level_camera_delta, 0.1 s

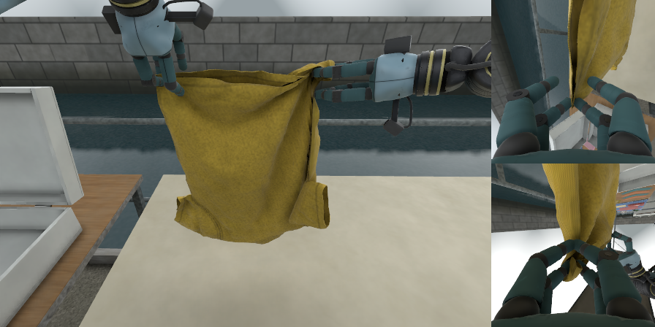R 139 95 427, -80 21 56, -58 -3 -81, 0, tips 19 -3 131, 19 6 133, -19 8 134, -19 -6 132. L -134 84 431, 0 79 62, 0 62 -79, 39, tips 19 28 131, 19 -28 131, -19 -8 130, -19 9 130. Base. Head 0 32. Camera 615, 0 53 85, 100 0 0

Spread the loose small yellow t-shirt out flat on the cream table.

R498499497482505512501t500522486i500464474m500462473r500536475 L500500500500500500501t500500500i500500500m500510495r500489495
